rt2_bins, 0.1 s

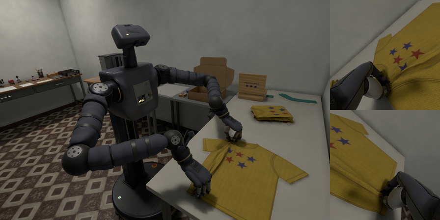R 568 -193 17, 0 0 -100, 100 2 0, 0, tips 15 36 125, 21 51 126, 5 51 126, -12 47 121, -28 49 109. L 564 166 17, 1 0 -100, -100 -1 -1, 1, tips 15 -34 125, 21 -50 126, 5 -51 125, -12 -48 122, -27 -49 110. Base. Camera 768 -598 561, -59 69 -42, 78 62 -8

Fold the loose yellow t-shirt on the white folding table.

0 129 128 132 128 128 128 255 128 128 128 128 128 128 128 128 128 128 128 128 128 128 128 129 128 132 128 128 128 255 128 127 128 128 128 128 128 128 128 128 128 128 128 128 128 128 128 128
